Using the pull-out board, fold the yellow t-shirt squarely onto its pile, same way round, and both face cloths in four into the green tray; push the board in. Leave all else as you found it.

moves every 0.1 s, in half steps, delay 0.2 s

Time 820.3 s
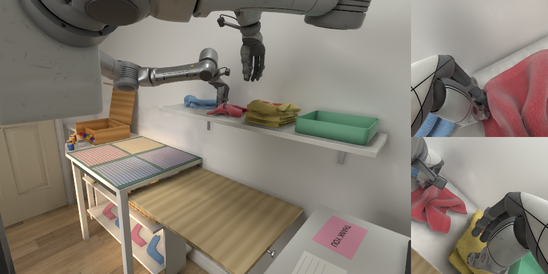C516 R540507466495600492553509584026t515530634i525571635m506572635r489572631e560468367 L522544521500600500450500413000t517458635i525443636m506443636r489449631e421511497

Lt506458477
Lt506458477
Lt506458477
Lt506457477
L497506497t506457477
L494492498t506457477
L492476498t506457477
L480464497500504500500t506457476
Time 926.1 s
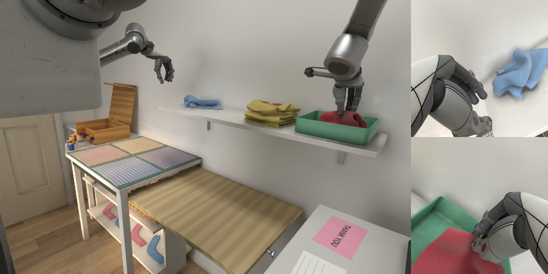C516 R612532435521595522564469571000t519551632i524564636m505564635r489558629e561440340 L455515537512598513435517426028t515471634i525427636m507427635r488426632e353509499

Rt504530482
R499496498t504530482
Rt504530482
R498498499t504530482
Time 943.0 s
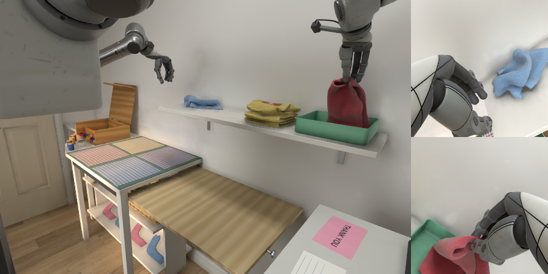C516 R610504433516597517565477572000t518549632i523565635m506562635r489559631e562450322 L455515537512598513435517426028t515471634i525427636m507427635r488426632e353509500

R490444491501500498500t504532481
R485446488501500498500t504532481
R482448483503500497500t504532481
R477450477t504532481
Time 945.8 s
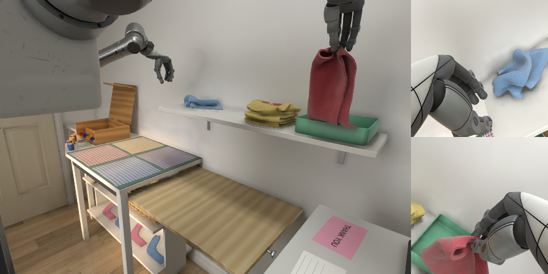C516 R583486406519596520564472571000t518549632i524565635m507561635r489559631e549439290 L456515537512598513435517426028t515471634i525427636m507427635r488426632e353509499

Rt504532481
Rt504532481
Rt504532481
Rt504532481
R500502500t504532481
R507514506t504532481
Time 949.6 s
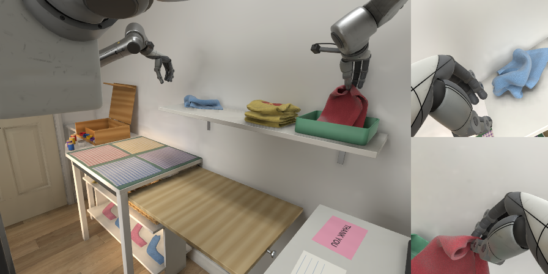C516 R618511442528591529561459568000t518549632i524565635m507562635r489559631e564456328 L455515537512598513435517426028t515471634i525427636m507427635r488426632e353509500

Rt504532481
Rt504532481
Rt504532481
Rt504532481
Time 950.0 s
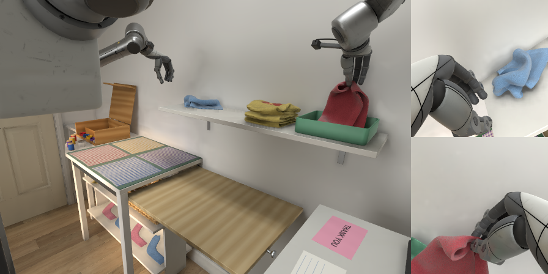C516 R618509443528591529561459568000t518549632i524565635m507562635r489559631e564454328 L455516537512598513435517426028t515471634i525427636m507427635r488426632e353509499

Rt504532481
Rt504532481
Rt504532481
Rt504532481
Rt504532481
Rt504532481
R497508497497502503500t504532481
R495520495492500508500t504532481
R495526495489500512500t504532481
R493526494487500511500t504532481
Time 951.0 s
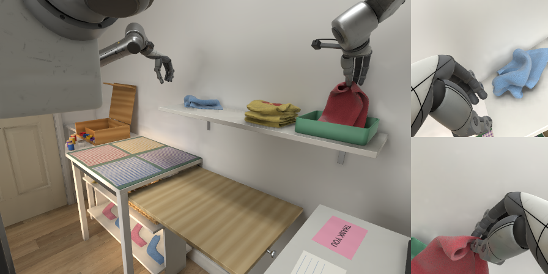C516 R618510442527592529562460568000t518549632i524565635m507562635r489559631e564454329 L455515537512598513435517426028t515471634i525427636m507427635r488426632e353509499

R492522492486500513500t504532481
R490518491486500515500t504532481
R490516491484500514500t504532481
R490516491483500516500t504532481
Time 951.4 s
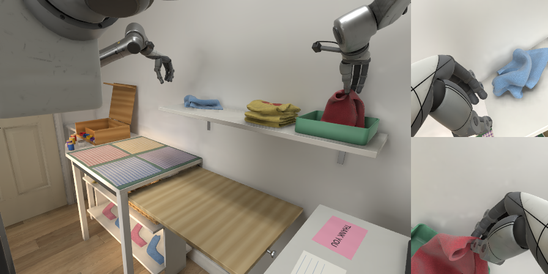C516 R617516441519596520564472571000t518549632i524565635m507561635r489559631e564455332 L456516537512598513435517426028t515471634i525427636m507427635r488426632e353509499

R490514489483500516500t504532481
R488514489483500516500t504532481
R488514489484500514500t504532481
R490514491484500514500t504532481
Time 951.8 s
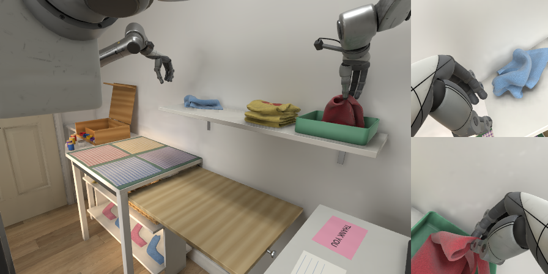C516 R615519439508599509567488574000t518549632i524565635m507561635r489559631e564457335 L455515537512598513435517426028t515471634i525427636m507427635r488426632e353509499

R491510494489500512500t504532481
Rt504532481
Rt504532481
Rt504532481
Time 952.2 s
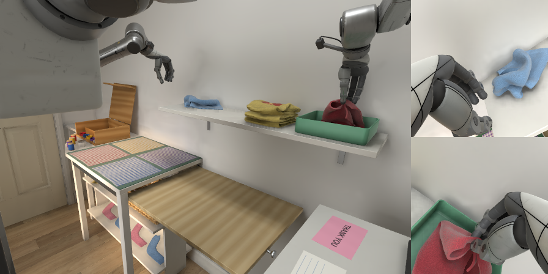C516 R613523437498600498567503574000t518549632i523565635m507561635r489559631e564458339 L455515537512598513435517426028t515471634i525427636m507427635r488426632e353509499

Rt504532481
Rt504532481
R499488498501500498500t504532481 L497500495500502500500
R495462495506500493500t504532481 L495502488502508501500
R494438492511500490500t504532481 L492504482502512501500
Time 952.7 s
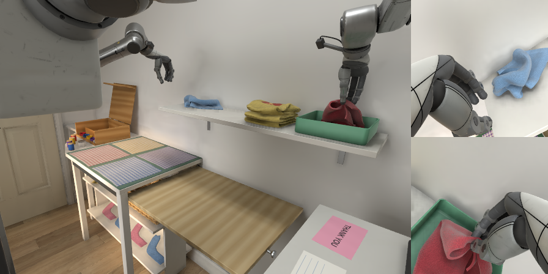C516 R613523437497600498567503574000t518549632i523565635m507561635r489559631e564458339 L455515537512598513435517426028t515471634i525427636m507427635r488426632e353509499

R490426489511500488500t504532481 L490504477502512501500
R490426489511500488500t504532481 L490504475502512501500
R490430489511500490500t504532481 L491506479501514502500
R490434491510500492500t504532481 L493506480501514502500
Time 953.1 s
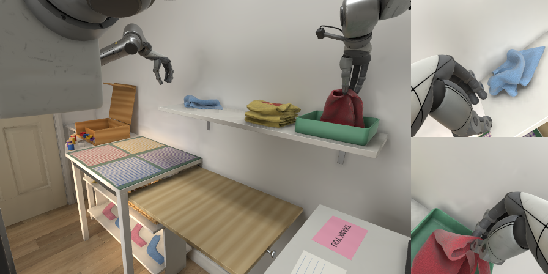C516 R612512436503600504567495574000t518549632i524565635m507561635r489559631e564453334 L455516534513598513430518431028t515471634i525427636m507427635r488426632e350509498

R488438489508500494500t504532481e492470482 L493504480501514502500
R485440486505500495500t504532481 L491506479501514502500
R484442483503500497500t504532481 L490504477502514501500
R482442481503500497500t504532481 L490504477502512501500
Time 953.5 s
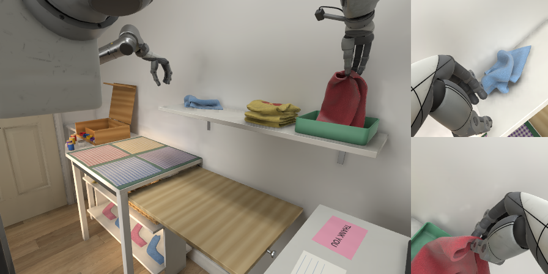C516 R611499435510599511566485573000t518549632i524565635m507561635r489559631e562447328 L453518530512598513424518438028t515471634i525427636m507427635r488426632e346509497

R482444483503500497500t504532481 L491506479501512502500
R482448481503500497500t504532481 L493506480501514502500
R478452480503500497500t504532481 L493504480499514502500
R474458475502500499500t504532481 L491504479500514500500
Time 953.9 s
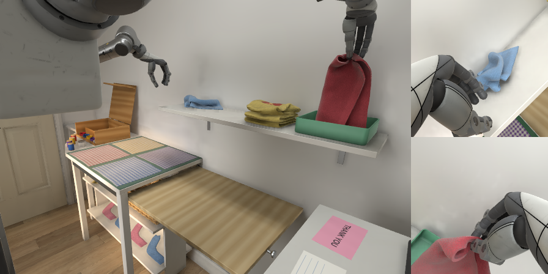C516 R608487432513598513566482573000t518549632i524565635m507561635r489559631e560442322 L451519526512598513418518446028t515471634i525427636m507427635r488426632e343508496

R466470471t504532481 L490504477502512501500
R460480463t504532481 L490506477502512501500
R455490459t504532481 L491506477501514502500
R451494458499500502500t504532481 L493506480501514502500
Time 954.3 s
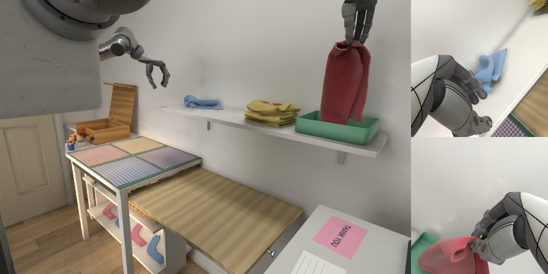C516 R603479427514598515566479572000t518549632i524565635m507561635r489559631e558439316 L450521522513598513413517454028t515471634i525427636m507427635r488426632e339507494

R451498458498500501500t504532481 L493506480501512502500
R451496458498500501500t504532481 L495510480499510502500
R451496458497500503500t504532481 L496512483500508500500
R448496460t504532481 L500516484500508500500
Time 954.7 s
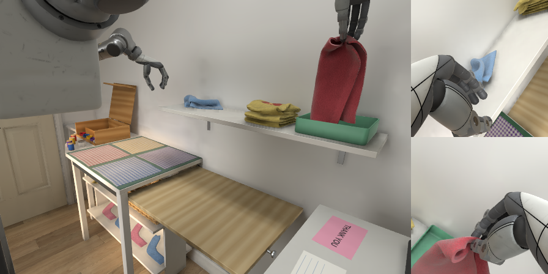C516 R593478419514598514566480572000t518549632i524565635m507561635r489559631e555437307 L449522517512598513409516463028t515471634i525427636m507427635r488426632e336506493

R447500466t504532481 L502520484499506502500
R447504474497500503500t504532481 L502522484499504502500
R443510487t504532481e493488494 L502522484499504502500
R440516499495500505500t504532481e500488508 L504522485500506500500
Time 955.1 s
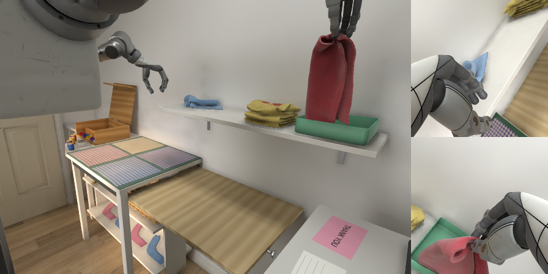C516 R583478411513598513566481573000t518549632i524565635m507561635r489559631e552436299 L449526514512599512407515468028t515471634i525427636m507427635r488426632e335507492

R438522509495500505500t504532481 L504522485500506500500
R437524513495500505500t504532481 L502522484500504500500
R436524515495500505500t504532481 L502520484499504502500
R434524514497498505500t504532481 L502520484499504502500
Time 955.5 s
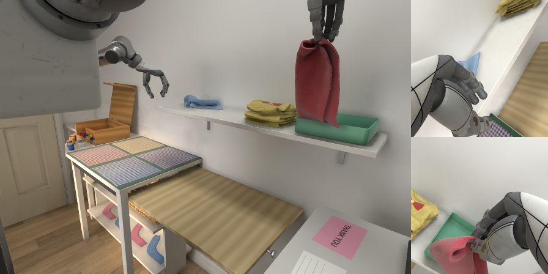C516 R571481410510599511567485573000t518549632i524565635m507561635r489559631e551434299 L450531511512599512405515471028t515471634i525427636m507427635r488426632e336510491

R434524514497498505500t504532481 L502520484500506500500
R437526513495500503500t504532481 L502522484500506500500
R438526515495500503500t504532481 L502522484499504502500
R440530516497500505500t504532481 L504522485499504502500
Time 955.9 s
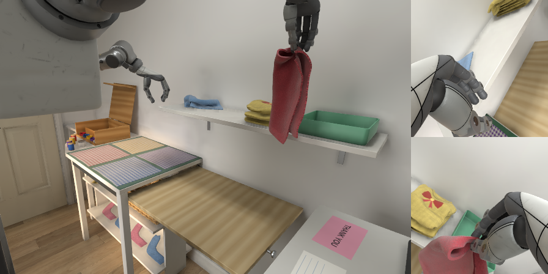C516 R558487414507599508567489574000t518549632i524565635m507561635r489559631e553434304 L451535508511599511404514474028t515471634i525427636m507427635r488426632e336513489

R446534519t504532481 L504520485500504500500
R451540520497500503500t504532481 L504520485500506500500
R455542521t504532481e513502561 L505520483
R455542521497500503500t504532481 L504520485501504502500
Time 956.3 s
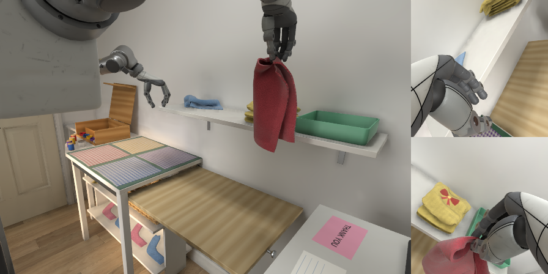C516 R546493417505600505567493574000t518549632i524565635m507561635r489559631e556434314 L452540505511599511404513477028t515471634i525427636m507427635r488426632e337516488

R455542523t504532481 L502522484501506502500
R455544521498500501500t504532481 L502518486
R457544522498500501500t504532481 L501510490
R457544524497500503500t504532481
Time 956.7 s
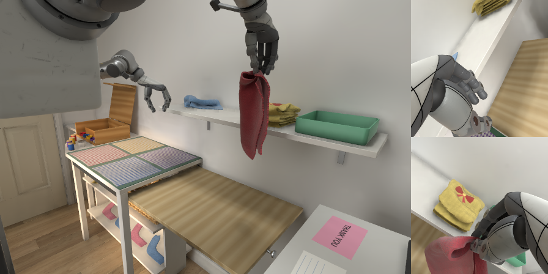C516 R537503422503600503567496574000t518549632i524565635m507561635r489559631e559435326 L453545502510599511403512481028t515471634i525427636m507427635r488426632e337518487

R457544524t504532481
R455544521498498501500t504533481
R455544521498500501500t504533481
R462538519499500502500t504533481
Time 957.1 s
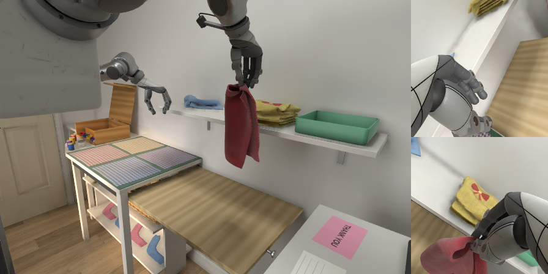C516 R528512428501600502567498574000t518549632i524565635m507561635r489559631e560439340 L453546501510599511402512482028t515471634i525427636m507427635r488426632e338519486

R479522509499500502500t504533481r500499500
Rt504533481
Rt504533481m499488494
Rt504533481
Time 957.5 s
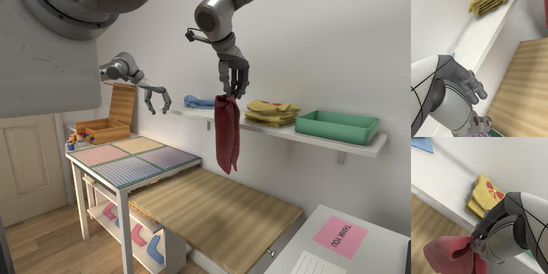C516 R521520432500600500567500574000t518549632i524565635m507561635r489559631e561443351 L453546502510599511402512482028t515471634i525427636m507427635r488426632e337519486

Rt504533481
Rt504533481
Rt504533481
R501498496t504533481
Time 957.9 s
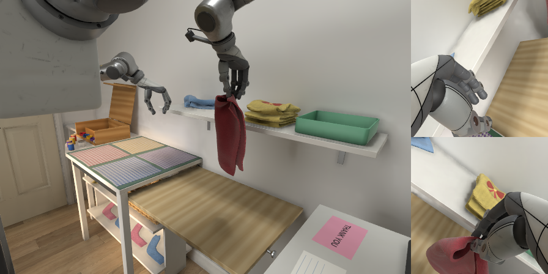C516 R521520432500600500567500574000t518549632i524565635m506561635r489558631e561443351 L453546501510599511402512482028t515471634i525427636m507427635r488426632e337519486

Rt504533481
Rt504533481
Rt504533481
Rt504533481
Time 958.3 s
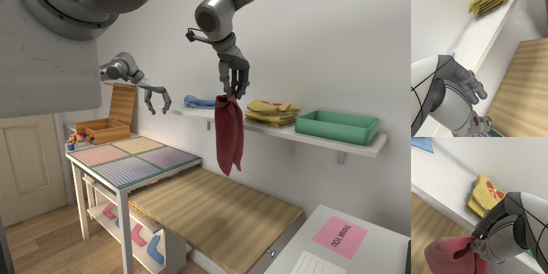C516 R521520432500600500567500574000t518549632i524565635m506561635r489558631e561443351 L453546502510599511402512482028t515471634i525427636m507427635r488426632e337519486

R499500498t504533481
R499506498t504533481 L501504498
R499514498t504533481e499512502 L499514498e504518501
R501526498t504533481e498524501 L499526498e503532503
